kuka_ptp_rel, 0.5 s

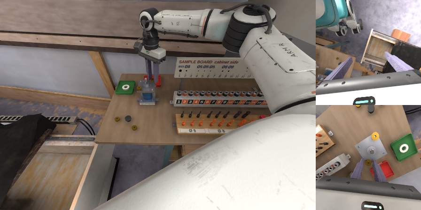R joints 103 29 -105 65 -77 87 -79, 584 -225 136, 0 -1 -100, 92 39 0, 34. L joints -8 125 41 112 -46 101 -138, 318 305 345, 0 0 -100, 0 100 0, 128. Torso joints 344. Base. Head -26 50. Camera 139 -34 489, 57 -29 -77, -45 -90 0

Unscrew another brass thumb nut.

R: PTP_REL {A1 2.18, A2 -0.44, A3 -4.27, A4 -0.03, A5 3.38, A6 -2.10, A7 57.23}
L: PTP_REL {A1 0.01, A2 0.09, A3 0.05, A4 -0.08, A5 0.08, A6 0.04, A7 0.00}
